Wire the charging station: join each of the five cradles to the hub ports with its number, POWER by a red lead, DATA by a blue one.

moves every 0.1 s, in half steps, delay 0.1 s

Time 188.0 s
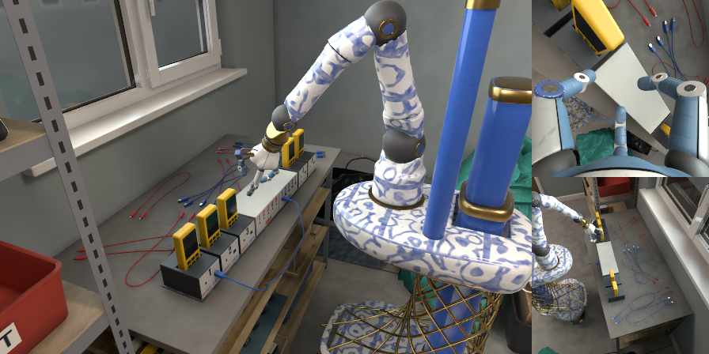C528 R485639510459588522510480597053t500457645i527516634m474515633e565525481

R492512628499490496500t500512488i492495499m510494500e467508581
R486514625498490494500t500512492i495497500m504498500e466514587
R485516624496490495500t500509496i495497500m504498500e472520593
R485516626497490497500t500507499i496498500
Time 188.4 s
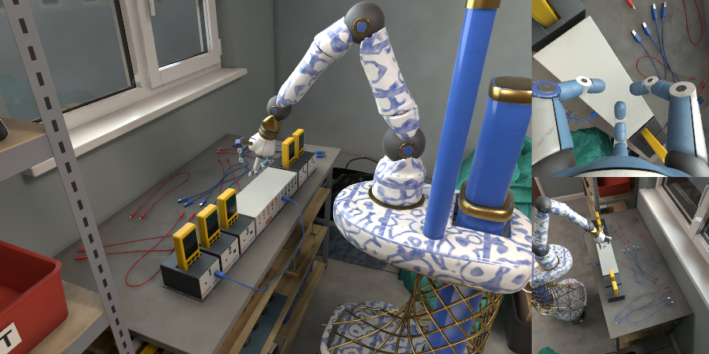C528 R483642537461590518502481598031t500472633i519511633m482510633e558528500

R485518626499490498500t500505500
R483524625497490497500t500504500
R483528625499490496500t500504500
R488534624500490497500t500504498i495497497m505497497
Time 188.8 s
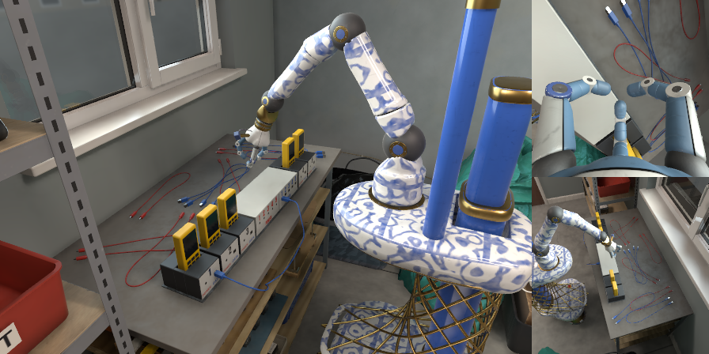C528 R479647564463592513494483598024t500478633i516509633m484509633e553537520

R492540620500488497500t500501500i499500500m501500500
R498548618500488497500t500502499i498499499m502499499
R503556614502488496500t500502501i502501501m498501501
R506562611503488497500
